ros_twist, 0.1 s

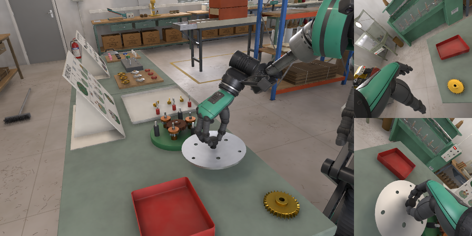R 452 -322 91, 0 0 -100, 97 -24 0, 19, tips 15 29 124, 24 63 125, 5 64 125, -10 42 56, -22 41 51. L 461 1 263, 0 0 -100, -100 0 0, 96, tips 15 12 123, 21 -106 124, 4 -106 125, -13 -107 122, -28 -104 102. Camera 891 87 468, -54 -71 -46, -77 63 -6

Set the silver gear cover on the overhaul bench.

right_twist: {linear: {x: 0.009, y: 0.046, z: -0.135}, angular: {x: 0.01, y: 0.04, z: 0.23}}
right_gripper: {position: 0.004}
right_thumb: {thumb_x: 0.000, thumb_y: 0.000, thumb_z: 0.000}
right_index: {index_x: 0.000, index_y: 0.000, index_z: 0.000}
right_middle: {middle_x: 0.000, middle_y: -0.009, middle_z: -0.003}
right_ring: {ring_x: 0.000, ring_y: 0.000, ring_z: 0.000}
right_little: {little_x: 0.000, little_y: 0.000, little_z: 0.000}
left_twist: {linear: {x: 0.000, y: 0.000, z: 0.000}, angular: {x: 0.00, y: 0.00, z: 0.00}}
left_gripper: {position: 0.096}
left_thumb: {thumb_x: 0.000, thumb_y: 0.000, thumb_z: 0.000}
left_index: {index_x: 0.000, index_y: 0.000, index_z: 0.000}
left_middle: {middle_x: 0.000, middle_y: 0.000, middle_z: 0.000}
left_ring: {ring_x: 0.000, ring_y: 0.000, ring_z: 0.000}
left_little: {little_x: 0.000, little_y: 0.000, little_z: 0.000}
